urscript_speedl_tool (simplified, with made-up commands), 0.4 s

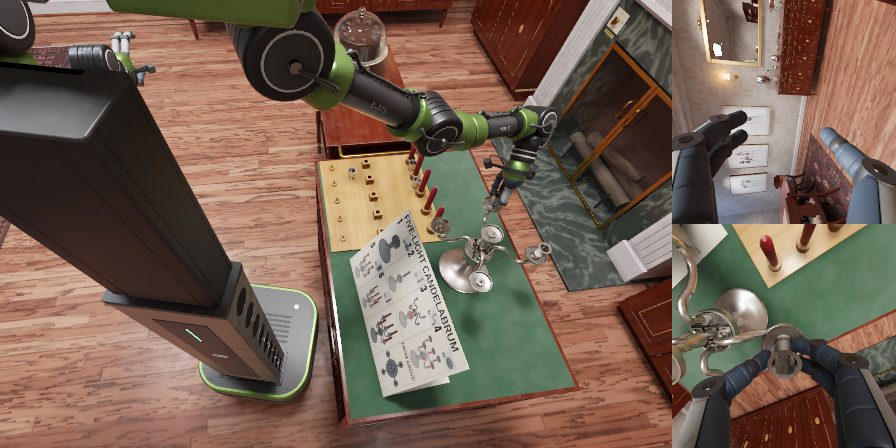R 493 799 600, 0 100 -3, 30 2 95, 20, tips 0 -20 144, 12 16 146, -12 17 146. L -559 585 926, -12 18 98, 2 98 -18, 80, tips 0 49 146, 12 -48 147, -12 -48 147. Base. Camera 1817, 2 85 53, 100 -2 0

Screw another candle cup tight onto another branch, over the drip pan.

right: speedl(in_tool([0.000, 0.001, 0.001, -0.01, 0.01, 0.07]), a=5)
right: rq_move(245)
right: set_thumb([0.000, -0.007, 0.002])
right: set_index([0.000, 0.005, 0.001])
right: set_middle([0.000, 0.008, 0.003])
left: speedl(in_tool([0.001, 0.000, 0.000, 0.00, 0.00, 0.00]), a=5)
left: rq_move(93)
left: set_thumb([0.000, 0.000, 0.000])
left: set_index([0.000, 0.000, 0.000])
left: set_middle([0.000, 0.000, 0.000])
set_base([0.000, 0.000, 0.000])
